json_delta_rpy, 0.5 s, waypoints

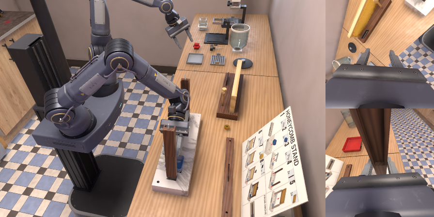R 507 -234 206, 1 -87 -49, -100 -1 0, 40. L 458 380 338, 40 9 -91, -78 -49 -39, 58. Base. Camera 671 -834 981, -22 72 -66, 97 23 -6

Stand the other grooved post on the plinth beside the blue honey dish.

{"right": {"position": {"x": -0.4, "y": 0.5, "z": -2.5}, "rotation": {"roll": 0.1, "pitch": 0.1, "yaw": 0.0}, "grip": 0.29}, "left": {"position": {"x": 0.1, "y": -0.6, "z": 0.2}, "rotation": {"roll": -0.4, "pitch": 0.0, "yaw": 0.0}}, "base": {"forward": -0.7, "left": -0.5, "turn_left": 0.0}}
